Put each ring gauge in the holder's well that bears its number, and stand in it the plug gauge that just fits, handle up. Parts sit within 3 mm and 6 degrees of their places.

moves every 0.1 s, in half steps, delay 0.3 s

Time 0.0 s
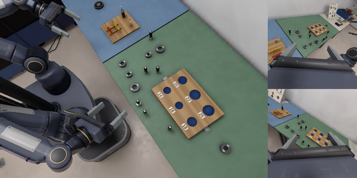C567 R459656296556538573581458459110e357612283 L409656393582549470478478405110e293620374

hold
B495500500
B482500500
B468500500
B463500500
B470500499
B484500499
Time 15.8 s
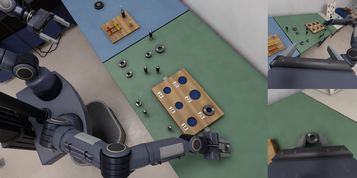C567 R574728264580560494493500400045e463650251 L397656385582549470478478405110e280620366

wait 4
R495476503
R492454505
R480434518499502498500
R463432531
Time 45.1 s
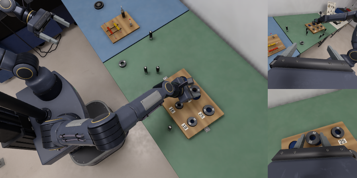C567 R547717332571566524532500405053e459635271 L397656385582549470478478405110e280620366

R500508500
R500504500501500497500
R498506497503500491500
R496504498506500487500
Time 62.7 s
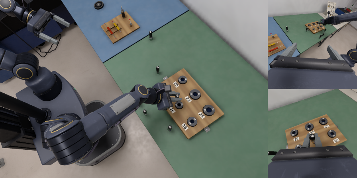C567 R525703317575565515520500402015e440617262 L397656385582549470478478405110e280620366

R512500482
hold
R497498499
hold
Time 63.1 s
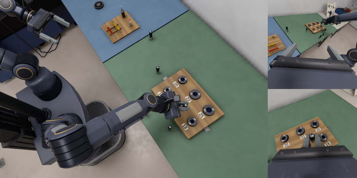C567 R532704308576564511514500401015e442618260 L397656385582549470478478405110e280620366

hold
hold
hold
R496498501
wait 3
R512500482
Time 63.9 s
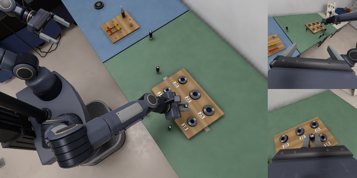C567 R532704308576564511514500401015e441618260 L397656385582549470478478405110e280620366

R526506464502502499500
R537516450502504499500
R537522447500504500500
R529528460
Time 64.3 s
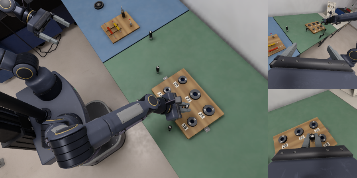C567 R534704305576564511514500401015e442618260 L397656385582549470478478405110e280620366

R517532475500502500500
R506526491
R499518498
R497516499
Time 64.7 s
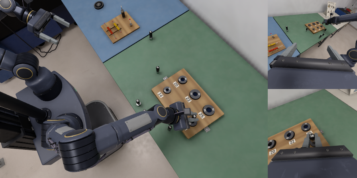C567 R541711296576565509512500401015e446623258 L397656385582549470478478405110e280620366

R497516499
R498514501
R497514499
R497508499
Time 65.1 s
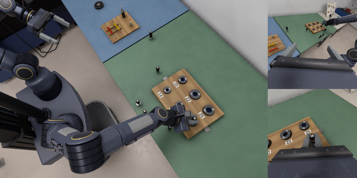C567 R541715295576564509512500401015e448625257 L397656385582549470478478405110e280620366

hold
hold
R498500501500500500515
hold
